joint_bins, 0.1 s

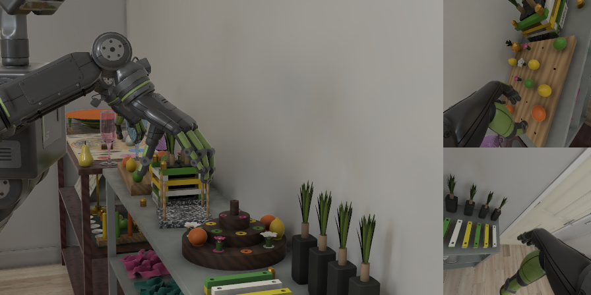R joints 77 87 -51 109 -103 84 -147, 431 -452 319, 0 0 -100, 98 -22 0, 96, tips 15 -12 123, 21 106 124, 4 106 125, -13 107 122, -28 104 102. L joints 98 120 -97 71 105 -60 -74, 156 777 151, -8 37 -93, -97 19 16, 44, tips 15 -17 124, 23 -76 125, 7 -76 125, -10 -40 66, -21 -39 59. Torso joints 426. Base. Camera 532 -1556 580, -2 98 -19, 100 2 1

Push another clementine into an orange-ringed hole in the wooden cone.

128 128 128 128 128 128 128 255 128 128 128 128 128 128 128 128 128 128 128 128 128 128 128 133 126 119 121 132 131 121 118 128 128 128 128 128 128 128 128 128 128 128 128 128 128 128 128 128 128 128
